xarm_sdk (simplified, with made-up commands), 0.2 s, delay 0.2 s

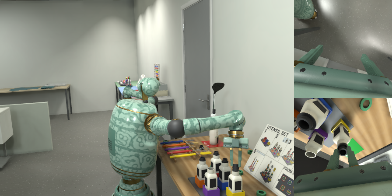R 320 -680 975, -21 -26 -94, 76 -65 1, 23. L 196 677 964, 0 0 -100, 0 100 0, 110. Base. Camera -455 -1651 1502, 33 93 -16, 94 -35 -5
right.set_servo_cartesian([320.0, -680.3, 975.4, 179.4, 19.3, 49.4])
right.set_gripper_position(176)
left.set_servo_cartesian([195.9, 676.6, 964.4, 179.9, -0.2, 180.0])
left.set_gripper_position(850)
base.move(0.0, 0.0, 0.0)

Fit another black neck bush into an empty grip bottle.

right.set_servo_cartesian([320.5, -680.0, 973.0, 179.8, 13.0, 49.5])
right.set_gripper_position(0)
left.set_servo_cartesian([195.7, 676.6, 964.5, 179.9, -0.2, 180.0])
base.move(0.0, -0.1, 0.0)
